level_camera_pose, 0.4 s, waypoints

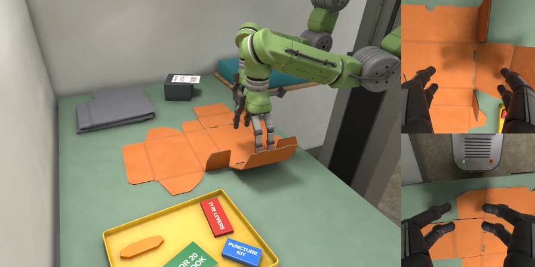R 167 503 967, 3 100 -9, 32 -9 -94, 52, tips 19 -36 138, 18 31 132, -18 32 132, -18 -32 132. L 147 459 702, 1 100 0, 32 -1 -95, 122, tips 19 69 147, 18 -69 147, -18 -69 146, -18 69 146. Base. Camera 540, 0 54 84, 100 0 0
R542626492503600491532491406052t500500500i500500500m500500500r500500500 L537615426501600500532499405122t500500500i500500500m500500500r500500500 B500500500

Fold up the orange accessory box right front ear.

R542626492503600492532491406046t500504495i500499499m500499499r500502499 L537626425500600500532500405121
